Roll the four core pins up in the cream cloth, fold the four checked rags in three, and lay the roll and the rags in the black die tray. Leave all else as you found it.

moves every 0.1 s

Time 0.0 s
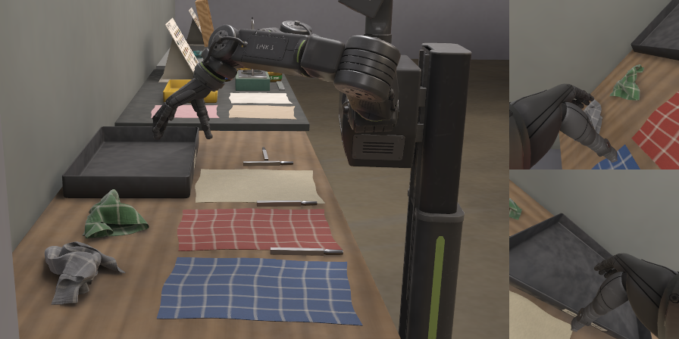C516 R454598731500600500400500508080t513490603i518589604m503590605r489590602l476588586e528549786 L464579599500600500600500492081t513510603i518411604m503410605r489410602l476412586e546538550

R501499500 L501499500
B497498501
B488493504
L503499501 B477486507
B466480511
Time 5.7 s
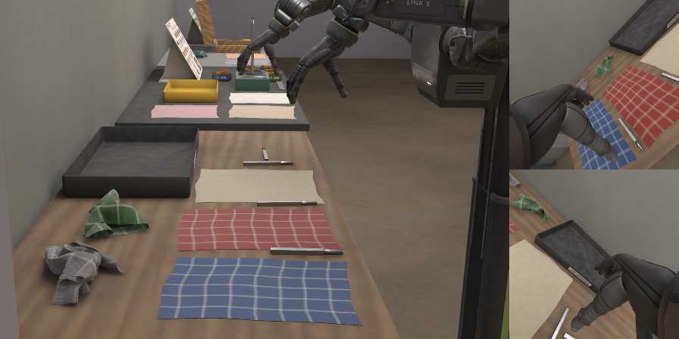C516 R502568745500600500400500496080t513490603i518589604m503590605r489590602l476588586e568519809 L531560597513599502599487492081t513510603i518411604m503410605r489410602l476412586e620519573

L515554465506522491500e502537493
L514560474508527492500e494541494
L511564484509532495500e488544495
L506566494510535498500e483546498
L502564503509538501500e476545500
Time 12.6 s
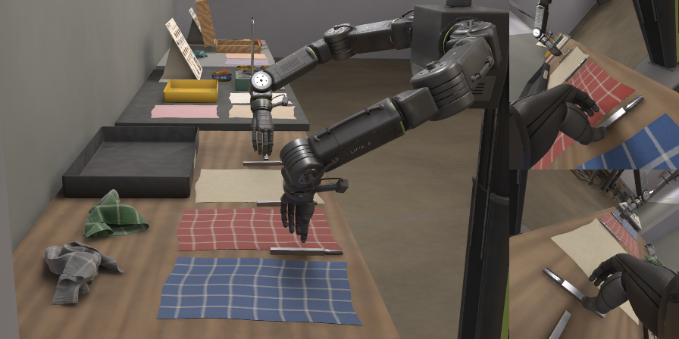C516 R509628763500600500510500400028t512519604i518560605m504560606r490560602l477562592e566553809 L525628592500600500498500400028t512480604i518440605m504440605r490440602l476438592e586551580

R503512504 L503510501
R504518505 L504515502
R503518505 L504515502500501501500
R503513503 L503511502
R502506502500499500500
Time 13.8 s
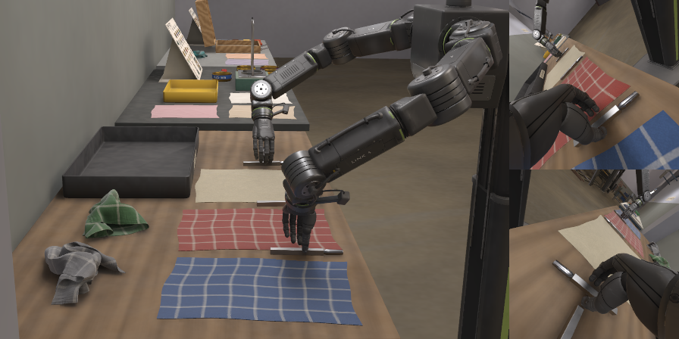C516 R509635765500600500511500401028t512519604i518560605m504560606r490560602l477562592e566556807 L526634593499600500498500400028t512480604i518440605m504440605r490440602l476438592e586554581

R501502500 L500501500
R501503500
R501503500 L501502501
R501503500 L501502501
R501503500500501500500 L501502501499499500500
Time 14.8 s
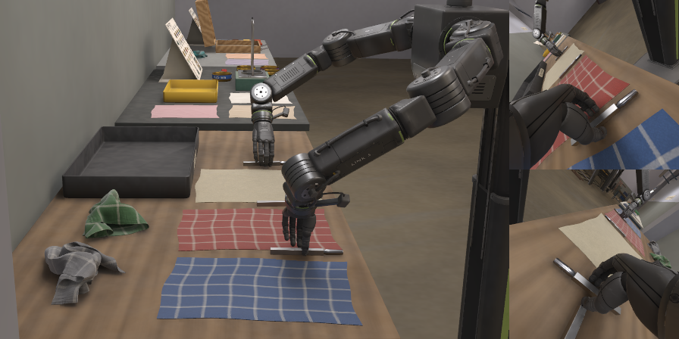C516 R509637764500600500510500400028t512519604i518560605m504559605r490560602l477562592e565557806 L526636593500600499498499400028t512480604i518440605m504440605r490440602l476438592e585555581

Rm499501500
hold
hold
hold
Rm501500500 L501502500501500499500
R500499500 L501505500
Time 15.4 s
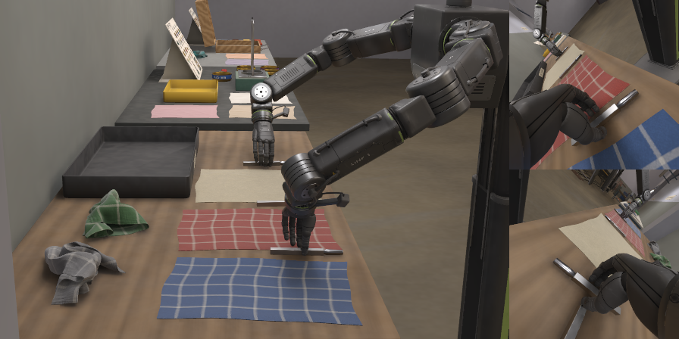C516 R509637765500600500510500400028t512519604i518560605m503560605r490560602l477562592e566557807 L525636593500600500498500400028t512480604i518440605m504440605r490440602l476438592e585555581

hold
hold
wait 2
R501499501500499501500t500502500i500498500m500498500r500496500l500495500 Lt500496501i500504500m500504501r500504500l500505500
Rt501507499i500496499m500498499r500494500l500493500 L501499501t501495500m500501500r500506500l500506500
Rt500502500i500498500m500498500r500498500l500498500 Lt500499500i500502500m500501500r500502500l500502500
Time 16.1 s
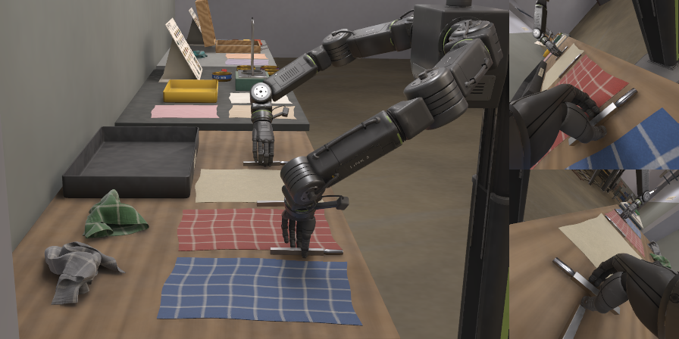C516 R509637765500600500510500401025t512521604i518558605m504559605r490557602l476558592e566557807 L526637593501600500499500400023t513478605i517443605m504442606r490443602l476441592e584556582

R502500500t500504500i500495500m500495500r500495500l501496500 Lt500496500i500506500m500506500r500505500l501505500
Rt500503500r500495500l501495500 Lm500505500r500505500l501505500
Ri500495500m500495500 Li500506500m500505500
Rt500504500i500495500m500495500r500495500l500495500 Lt500496500i500506500m500506500r500505500l500505500
Ri500495500m500495500r500500499l500495500 Lt500496500i500506500r500505500l500505500
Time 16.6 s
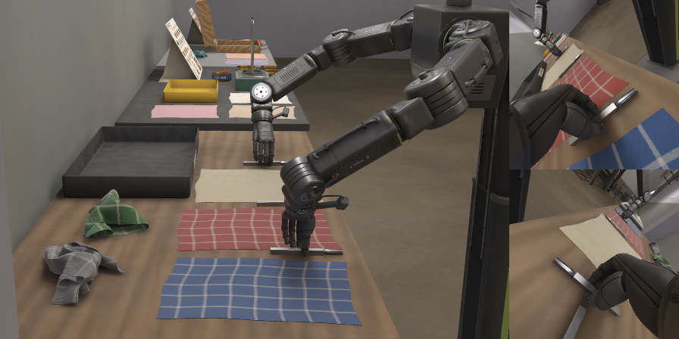C516 R509637764499600500511500401014t513526604i518552605m504553605r490551602l477552592e566557807 L526637593501600500499500400012t513474605i518450606m504448606r490449602l477448592e584556582

Rt500503500i500495500m500495500r500501500l500495500 Lt500495500i500502500m500505500r500505500l500505500
Rt500504500m500495500l500495500 Lt500500499m500506500r500501500l500505500
Rt500499500i500500499l500495500 Lt500500499m500504499l500505500
Rt501510497i500494498m500498499r500499500l500498500 Lt501487496i500509497m500503498r500502499l500505500
Rt502520492i499490496m500496497r500497499 Lt502476492i499513495m500504497r500503499
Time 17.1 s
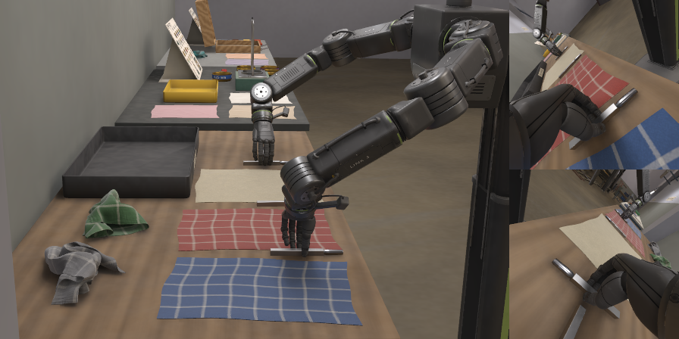C516 R509637764499600500511500401009t513527605i518549605m504548606r490552602l477545592e566557807 L526637593501600500498500400009t513474604i518452606m504453606r490452602l477456592e584556582

Rt503527488i499486495m500494496r500496499 Lt503470487i499516493m500506496r500504498
Lt503472488
Ri499485494m500492496l500499500
R501496500r500498499 L501496501t502473488
R501489500 L501490501500501501500
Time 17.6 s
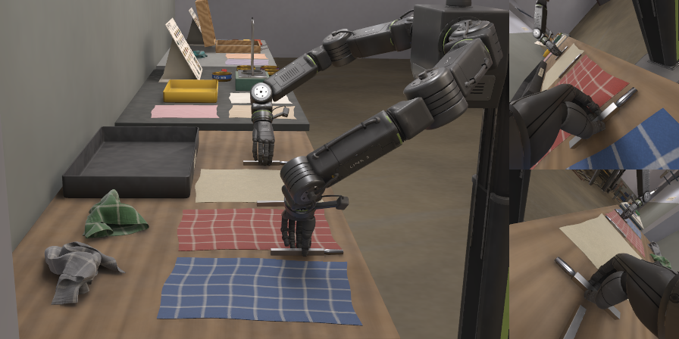C516 R509637765500600500511500401006t513530604i515549606m503549605r490549602l477545592e566557807 L526637593501600500498500400006t513472605i520453606m503453605r489453602l477457592e584556582

R501482500t503523490i501484493 L501482501
R502476500 L502476500
R502474501 L502474501
R502475500499501500500 L502475500
R501481501 L501481501
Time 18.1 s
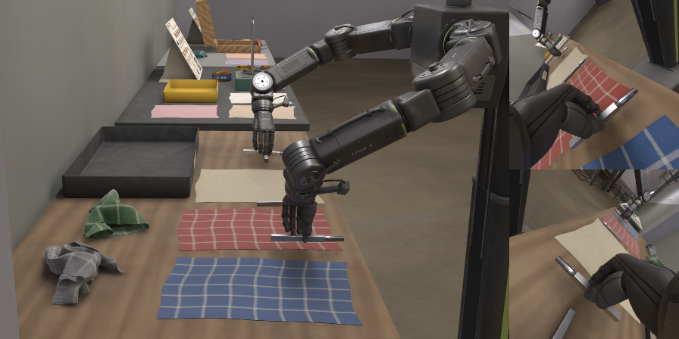C516 R509629764499600500511500401006t513530604i516549606m503548605r490548601l477544592e568553810 L526629593500600500498500400006t513472605i520453606m503453605r489453602l477457592e588552579

Rt501523490
R501495500
Li496517493
hold
L502498500
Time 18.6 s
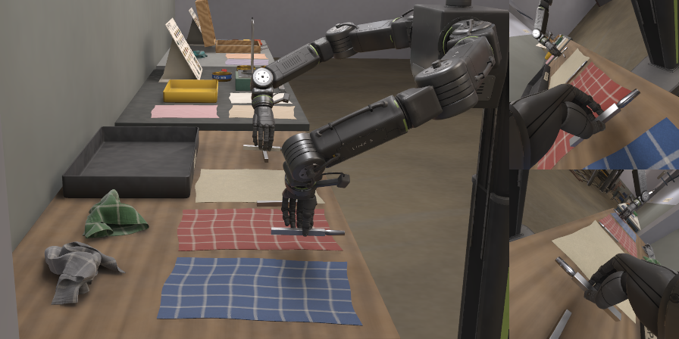C516 R509626764500600499510499400006t513530604i516549605m503548605r490548601l477544592e568552810 L525626593500600500498500400006t513472605i522454606m503453605r489453602l477457592e588551579

hold
Li493516492
R502499499500501500500 L501499503499499500500
R502499495500505500500 L500499506500497500500
R503500491500508500500 L499498509500494500500t504472487i500515493m501505498
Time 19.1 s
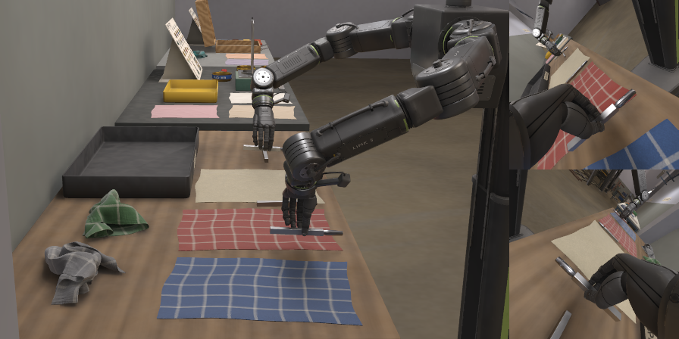C516 R510626764500600499508499400006t513530604i516549605m503548605r490548601l477544592e568552811 L526626594500600500499500400006t511473605i515453606m503454604r489454601l477457592e589550578

R504500488500511500500 L499498511500493501500
R505500486500513500500e501497502 L499497513500492501500
R505500484500514500500t500523490e501495502 L499497515500491501500i495518491r501503499
R505500482500515500500e501495502 L498497516500490500500
R505501481500516500500e501494502 L498498517500490500500
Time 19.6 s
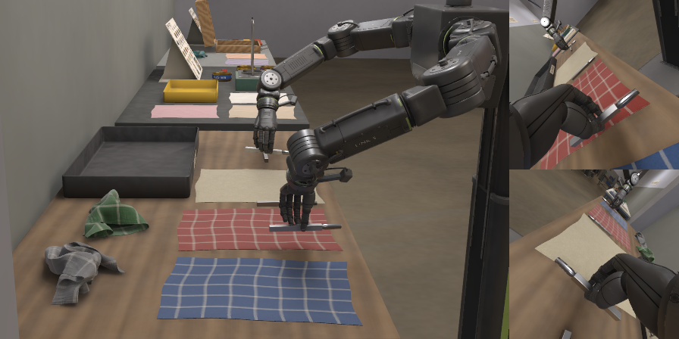C516 R511626758500600500492500400006t512530604i516549605m503548605r490548601l477544592e570550812 L525625598499600500509500400006t513472605i520454606m504453605r490452602l477457592e591550577

R505501480500518500500 L498498518500489500500i498516492
R505501480500519500500 L498497519500489500500
R506501479500519500500 L498497520500488500500
R506500478500519501500 L497497521501488501500e501495499
R506501477500520501500 L497497521501487501500
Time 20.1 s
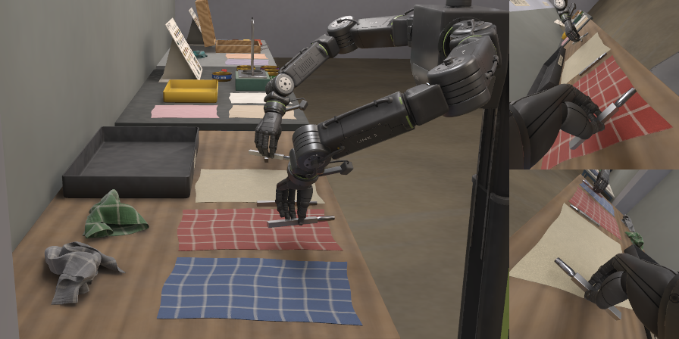C516 R512627749500600501464501407006t512530604i516549605m503548605r490548601l477544592e569547812 L523625607500600499527499404006t512472604i519453606m504453605r490453602l477457592e593549576

R506501476499521500500 L497497522501487500500
R507501475499521500500e489494491 L497497522500487500500
R507501475499521500500e494506494 L497497522500487500500t504473488i498518492
R507501475499522500500r500500501e498518496 L497496522500487501500
R506501476499522500500e499525495 L497496523500486501500
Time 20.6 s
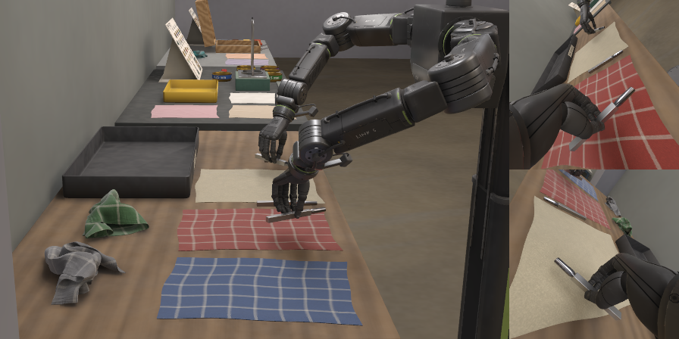C516 R515628740501600501440501420006t512530604i516549605m503548605r489548601l477544592e566546809 L521624615500600500543500410006t513472604i517452606m504453605r490453602l477457592e593547576

R505500476499522501500e498526493 L497497523500486500500
R505500476500522501500r500497499e496526490 L497497523501487500500
R505501476500522501500e493523487 L497497522501487500500
R505501477500522501500 L497497522500487501500
R505501477499521501500 L497496521500487501500
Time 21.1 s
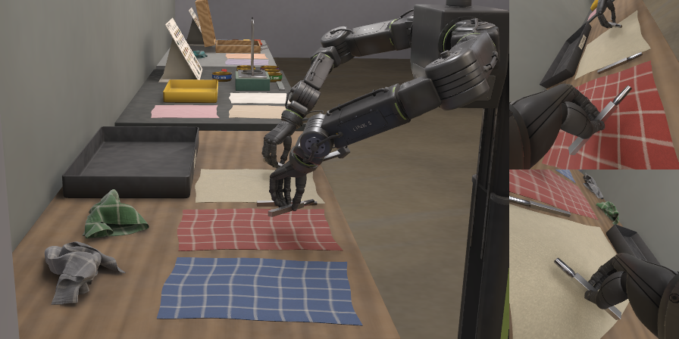C516 R516629729501600501418501442006t512530604i516549605m503548605r489548602l477544592e564556805 L520624624500600500560500420006t513471604i515452606m504453605r490455601l477457592e592545576

R506500478499520501500 L498497521500488500500
R506501478500520500500 L498497520500488500500
R506501479500519500500 L497497519500488500500
R505501480500518500500e486512475 L498497519500489500500
R505501481500516500500e485508474 L498497518500490500500
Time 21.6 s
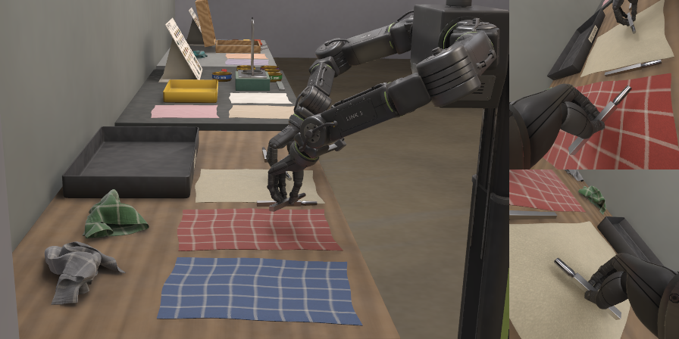C516 R518630719500600500404500471006t512530604i516549605m503548605r489548602l477544592e559564797 L518623633500600499574500433006t513471604i515452606m504453605r490455601l477457592e588544578

R505501483500515500500e486507476 L499497517500490500500e490500506
R505500484500514500500 L498498516501491500500t502474489r500501500e490501505
R504500486500513500500 L499498514501491500500
R504500487500512500500 L499498513500492500500
R503500490500509501500 L500498510500494500500
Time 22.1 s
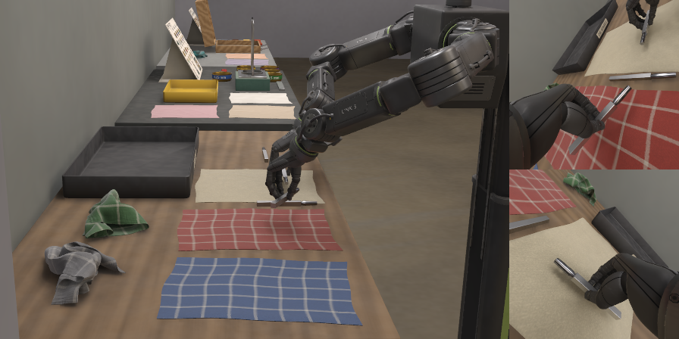C516 R520631712501600500400501491006t512530604i516549605m503548605r489548602l477544592e555567788 L517622639500600500582500443006t513471605i515452606m504453605r490454602l477457592e585545580

L500498506
R502499498
R502499500
hold
Lt501475488i501520491
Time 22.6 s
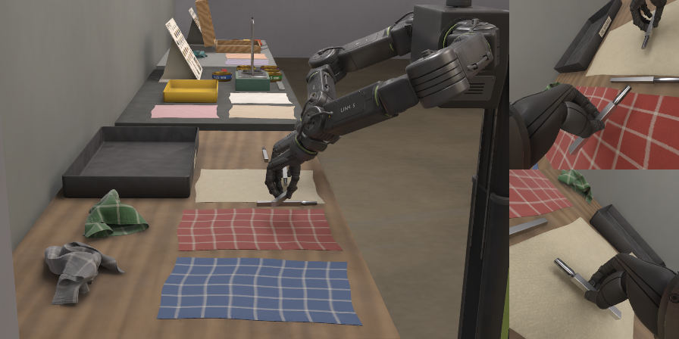C516 R520631711500600500400500496006t512530604i516549605m503548605r489548602l477544592e554569785 L517622640500600500584500446006t513471605i515452606m504453605r490454602l477457592e584546580

hold
R501501501
R500504501500499500500
R500507502500498500500
R500508502500497500500
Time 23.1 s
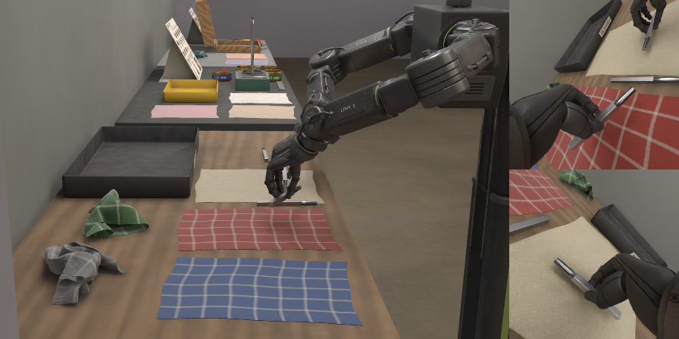C516 R520633711500600500400500494006t512530604i516549605m503548605r489548602l477544592e554569785 L517622640500600500584500446006t512471604i518452606m504453605r490453602l477457592e584546580

R500509502500497500500
R500508502500497500500
R500508501
R501506501500498500500
R501504501
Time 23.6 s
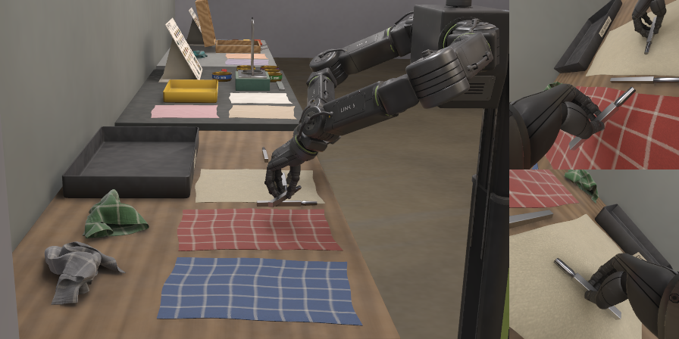C516 R519636711500600500400500491006t512530604i516549605m503548605r489548602l477544592e555570786 L517622640500600500584500446006t512471604i518452606m504453605r490453602l477457592e584546580

hold
Lr500504498
hold
hold
Rt500512496i501492497m501496498r500498499
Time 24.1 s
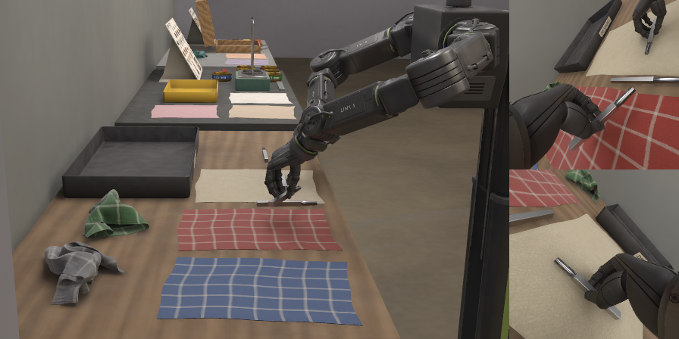C516 R520637711500600500400500490006t512530604i516549605m503548605r489548602l477544592e555571786 L517622640500600500584500446006t512472604i518452606m504453605r489454602l477457592e584546580

R501499501499500500500t500499500i500499500m500499500r500499500
Ri500501500m500501500r500501500l500501500
Rt500499500i499502500m500502500r500502500l500502500
Rt500499500i499503500m500503500r500503500l500503500
R501499500t500498500i500503500m500503500r500504500l500504500
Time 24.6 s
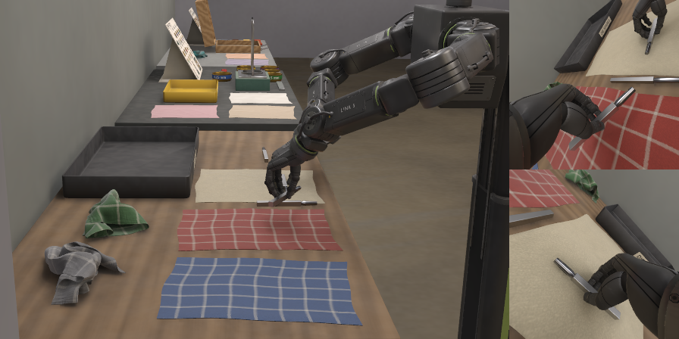C516 R520637711500600500400500490012t512526604i516551606m503551605r489550602l477546592e556571786 L517622640500600500584500446006t512472604i518452606m504453605r489454602l477457592e584546580

Rt500493500i500507500m500507500r500508500l500510500
Rt500495500i501506500l500509500
Rt501496500m500505500l499510500
Ri501502500l500506500
hold
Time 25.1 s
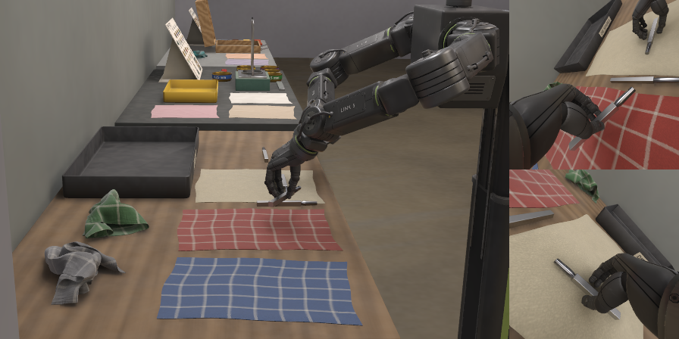C516 R520637711500600500400500490024t513521604i517558606m503558605r489558602l476559592e555571786 L517622640500600500584500446006t512472604i518452606m504453605r489454602l477457592e584546580

Ri501500500l501502500
R501495501i501500500r501501500 L501499504500499500500t503474489m500505498r501503499
R501487501 L500499510500498500500
R501480501t500499500i500501500m500501500r500501500l500501500 L500499517500496500500
R501479502500500501500e496488503 L500499521500495501500
R501481505 L500499525500495501500
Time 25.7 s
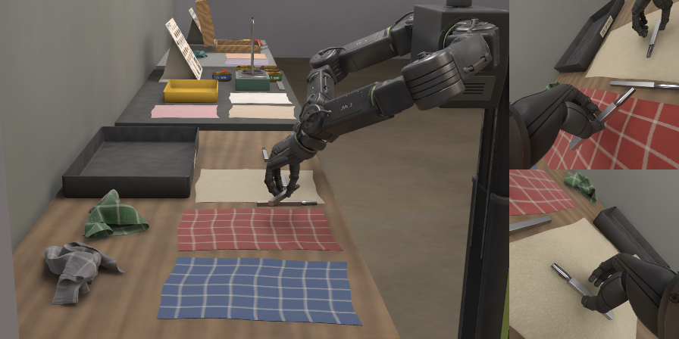C516 R520631711500600500400500490026t513520604i518559606m503559605r489559602l477561592e555568787 L516622645500600500586500449006t513471604i518452606m504452605r490453602l477457592e582547582

R500485511 L499499527500494501500
R498487519500501500500r500501500 L499499529500494500500
R497488528 L499499531500493500500
R496489536 L499499533500493500500
R495490544500501500500 L499499534500492500500e478511520
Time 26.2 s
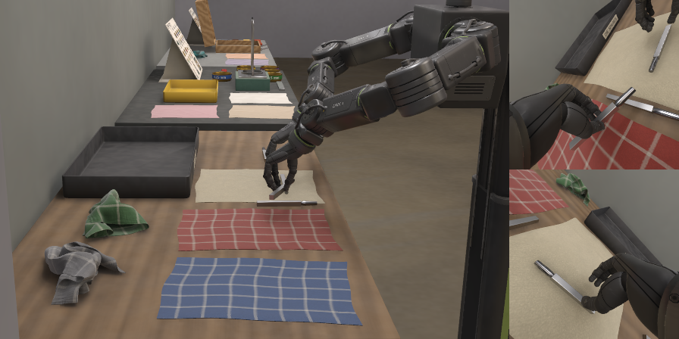C516 R518626719500600500400500491026t512520604i518559606m503559605r489560602l477561592e558564795 L515623656500600500590500457006t513471604i518452606m504452605r490453602l477457592e575552587

R494491549t500499500i500501500m500501500l500501500 L499499535500492501500e476509523
R493493553500501500500 L499500536500492501500i498520490
R493495553500501500500 L499500537500492501500
R493497551e526483530 L498500537500491500500
R494498549 L499500537500491500500
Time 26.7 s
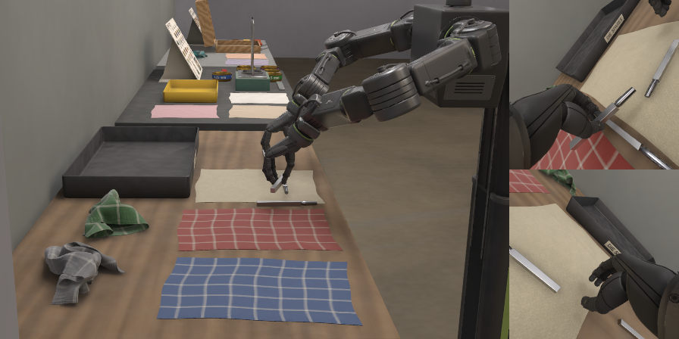C516 R516624739500600499400500492028t512519604i518560606m503560605r489560602l477562592e569557809 L515623670499600500594500467006t512472605i518453606m504453605r490453602l477457592e565556597

R494499546500501500500 L499501537500491500500
R494501545 L499501537500492500500
R494501543 L499501537500493500500e480510535
R495502543501501500500 L499502536500494501500e482508535
R495503542 L499503535500494501500
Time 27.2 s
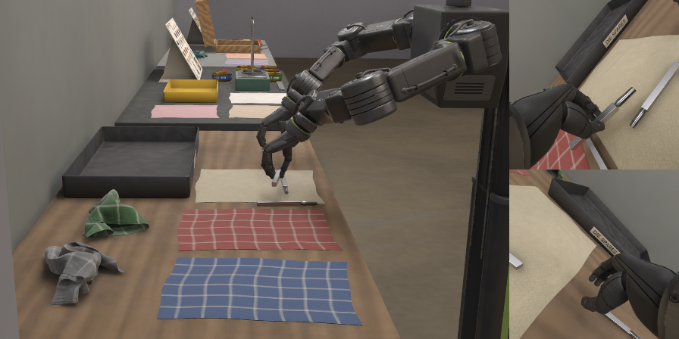C516 R512624760500600499400500493028t512519604i518560606m503560605r489560602l477562592e579552818 L514624687500600499598500479006t512472605i518453606m504453605r490453602l477457592e557561611

R495504541 L499504534501494500500
R495505539 L499505532501495500500
R495505537 L499506530500495500500
R496505535500501500500 L499506529500495501500
R496506533 L499505527500495501500t504474488
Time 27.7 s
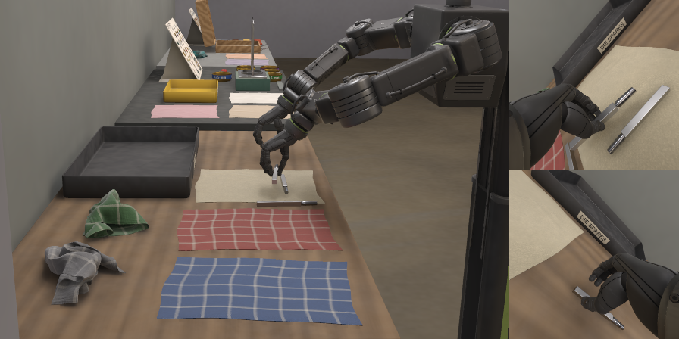C516 R510626777500600500400500494028t512519604i518560606m503560605r489560602l477562592e586550822 L513626701500600499599500487006t512472605i518453606m504453605r490453602l477457592e553566625

R497506530 L500505525500496500500e494505528
R497506527 L500505522500497500500
R498506524 L500504519500497500500
R498505518 L500503514
L501501508
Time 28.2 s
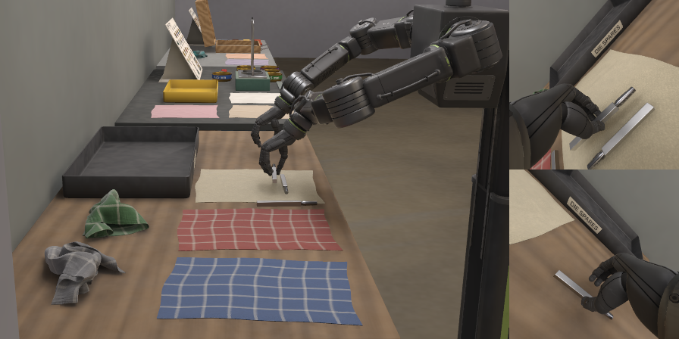C516 R508629788500600500400500494028t512519604i518560606m503560605r489560602l477562592e589549823 L512629710500600499600500492006t513472604i518453606m504453605r490454602l477457592e551568636

L501500503501499501500
R501499500
hold
L501499499500500500500
hold
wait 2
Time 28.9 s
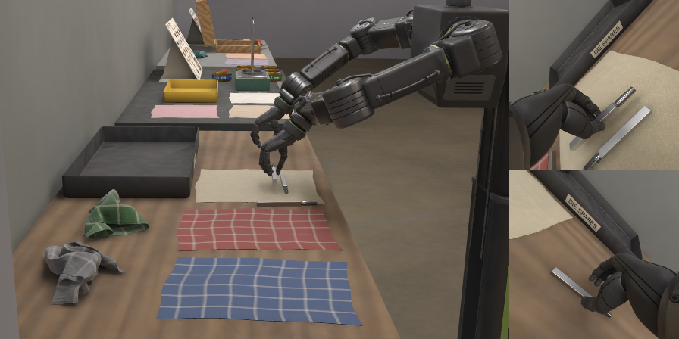C516 R508630789500600500400500494028t512519604i518560606m503560605r489560602l477562592e589549823 L512629712500600500600500493006t513472604i518453606m504453605r490454602l477457592e551569637

R502499498
hold
R502499498
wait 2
R501501499 L501501499
R501505498 L501504498
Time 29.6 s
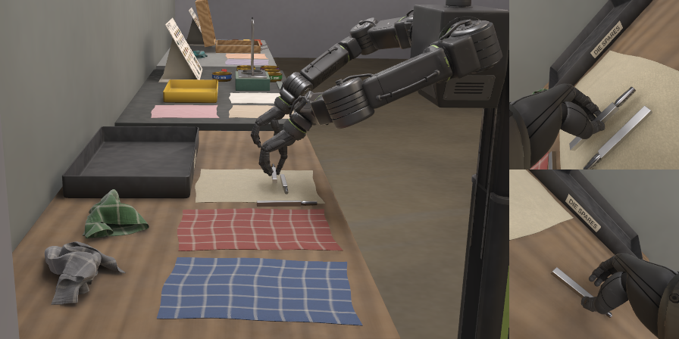C516 R508630789500600500400500495028t512519604i518560606m503560605r489560602l477562592e589549823 L512629711500600500600500493006t513472604i518453606m504453605r490454602l477457592e551569637

R501508498 L501508498500499500500
R501510498 L500510498
R501511498e492503496 L500511498500498500500
R501512498500501501500 L500511498
R501510498 L501510498501498500500
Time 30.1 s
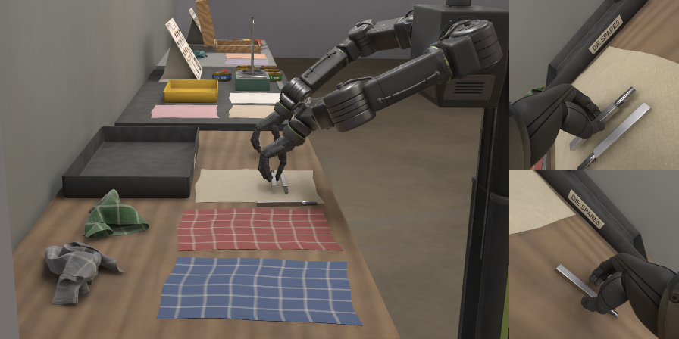C516 R508634789500600500400500494028t512519604i518560606m503560605r489560602l477562592e587551822 L512633711500600500600500495006t513472604i518453606m504453605r490454602l477457592e552571637

R501509499 L501508498
R501505499 L501505499
L501502499500500500500
hold
hold
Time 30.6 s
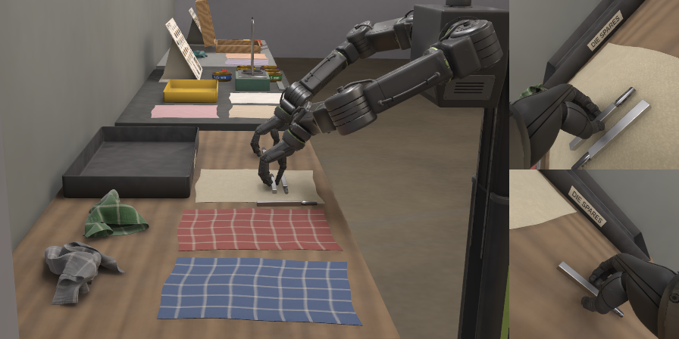C516 R508637789499600500400499495028t512519604i518560606m503560605r489560602l477562592e586552822 L512636711500600500600500496006t513472604i518453606m504453605r490454602l477457592e553573638

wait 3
L501498498
L501498497
hold
hold
L501499499
hold
hold
Rt500502500i500498500m500498500r500496500l500496500 L501500500t502487496i499511496m500502499r500502499
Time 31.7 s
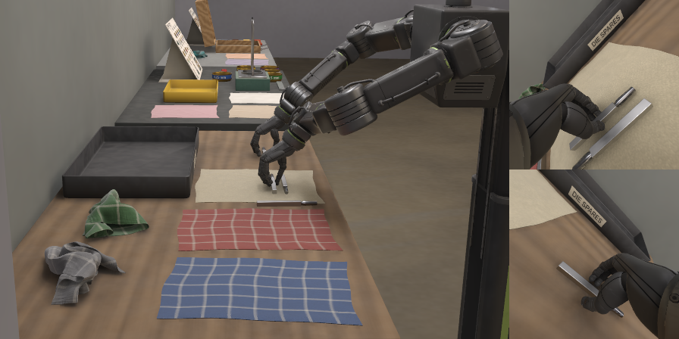C516 R508637789499600500400499495028t512519604i518560606m503560605r489560602l477562592e587552822 L512636710500600500600500496006t513472604i518453606m504453605r490454602l477457592e553572637

Rt501505499i500496499m500498499r500494500l500494500 Lt500501500i500501500m500501500r500501500
R501499499501499500500t500502500i500497500m500498500r500498500l500499500 Li500499500m500499500r500499500l500499500
Rt500503500i500495500m500495500r500495500l500496500 L501499500t500499500r500499500
Ri500496500r500495500l500495500 L501499501t500499500m500499500r500498500l500498500
Rt500503501i500495500m500495500 Lt500500499i500499500m500498500r500498500l500498500
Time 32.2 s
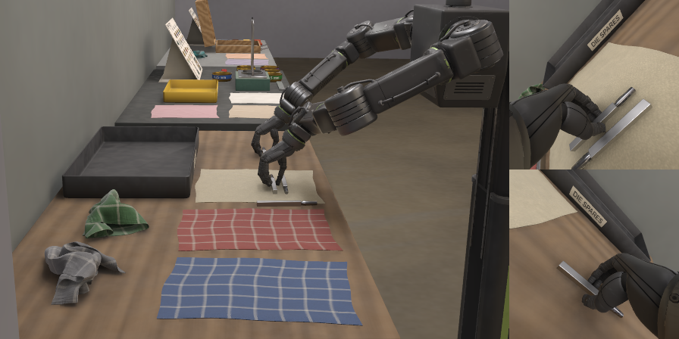C516 R508637789500600500400500494019t513523604i518554605m503555605r489553602l477555592e586552822 L511636711500600500600500496010t513474605i518451606m504452606r490453602l477456592e553573638

R501499499500500499500t500503501i500495500m500495500r500495500l500494500 Lt500505499i500492499m500493500r500492500l500492500
Rt500504500i500495500m500495500r501500500l500494500 Li500491499l500488500
Rt500506500i500494500m500495500r500501500l500494500 Li500494499l500490500
Rt500506500i500494500m500495500l500494500 Lt500499500i500499500l500493500
Rt500501500i500499500m500494500
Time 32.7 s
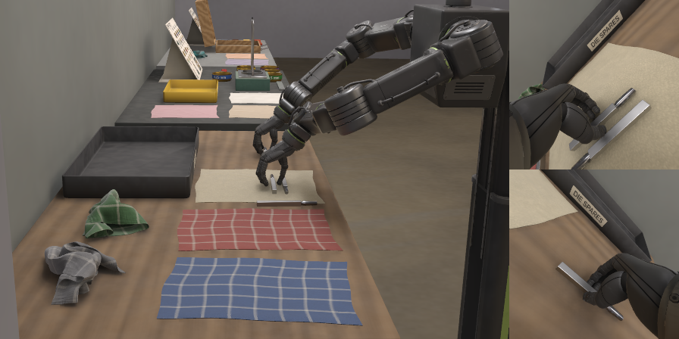C516 R508637789501600500400501494009t513527605i518548606m503549606r489552602l476546592e586552822 L511636711500600500600500496022t513478604i518443605m504445606r490445602l477444592e553573638

Rt501508497i500496498m501498499r500499500
Rt502517493i499492496m501497497r500498499
Rt502525490i499488495m501496497r501497499
Rm500494497
R501499499t502521492i499487495
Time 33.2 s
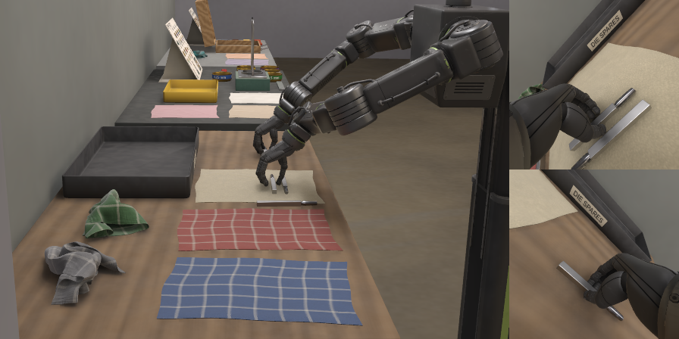C516 R508637789501600500400501494007t513529604i518549606m504549606r490549601l476544592e586552822 L511636711500600500600500496020t513477604i518444605m504445606r490445602l477443592e553573638

R501497499i499486494 L501494499r500499500
R501493499t502521491 L501484499e495490499
R501488499500500501500 L501478498500501500500t500501500l500499500
R501484499 L502478498500504500500
R502483499 L502483495500507500500
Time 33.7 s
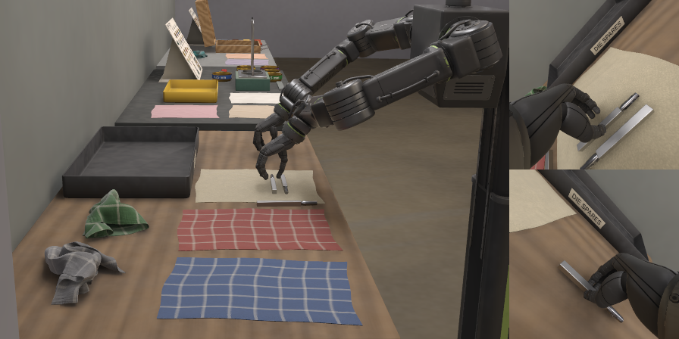C516 R508634789500600500400500495006t513530604i517549606m503549606r490549601l476544592e587551822 L511631711500600500600500495020t513477604i518444605m504445606r490444602l477442592e551569636

R502482499 L502486493500511500500
R501484499 L502489489500514500500i500499500m499499500
R501487499 L503490485500516500500
R501489497 L504491481500516500500m500499500r500499500l500499500
R502491495 L504491477500517500500
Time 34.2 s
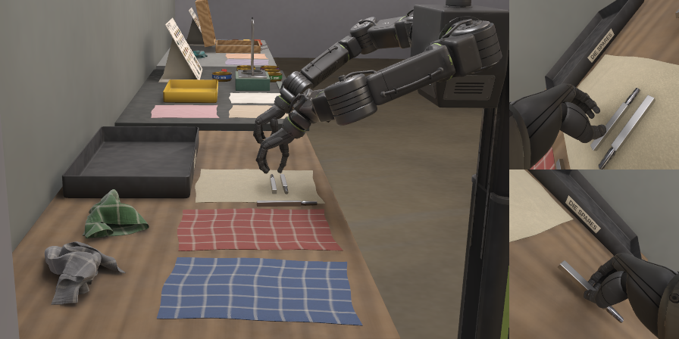C516 R508628788500600500400500494006t513530604i517549606m503549606r490549601l476544592e589549823 L512626706500600500597500476021t513477604i518444605m503444606r490444602l477442592e551565628

R503492490m501493496 L504492474500518500500
R505493486t501520492 L505493472501519500500e508483466
R506493482 L505494472501519500500t500501500m500499500
R507494478 L505495472501519500500
R507495475 L505497473500520500500
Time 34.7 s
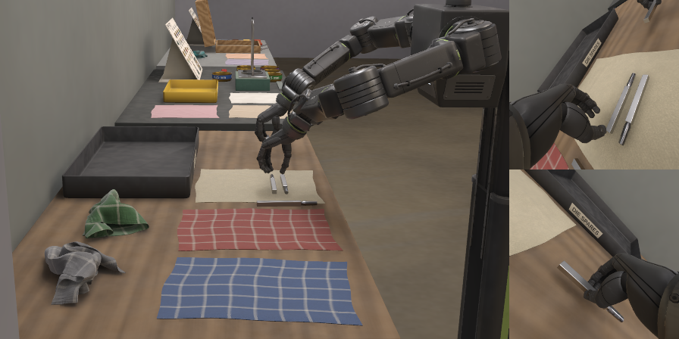C516 R510626783500600500400500495006t513529604i517549606m504548605r490549601l476544592e589548823 L514624695500600500587501450022t513478604i518443605m504443606r490443602l477441592e555559613

R507495473 L505498475500520499500
R507496472 L505500477500521499500
R508496471 L505500479500520499500
R508497472 L505501480500520500500
R508498474 L505501481500520500500
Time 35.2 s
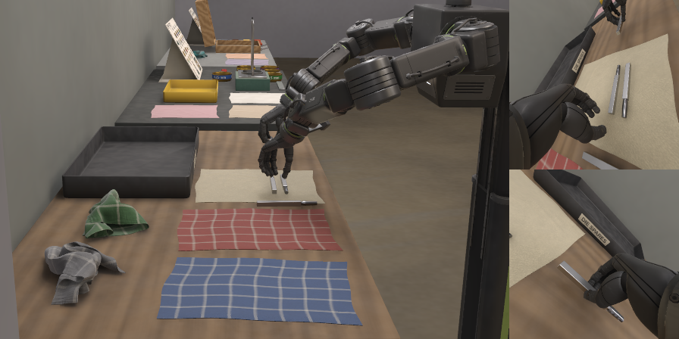C516 R512625772500600500400500495006t513529604i517549606m504548605r490549601l476544592e585550822 L515624686500600500568500427023t513478604i518443605m504443606r490443602l477441592e558552604

R507499477e488502494 L505502481500520500500
R507499478 L504502482500520500500e500478495
R506499479499499500500 L504502483500519500500e498481499
R507499480 L504503484500519500500
R507499480 L504504485500518500500
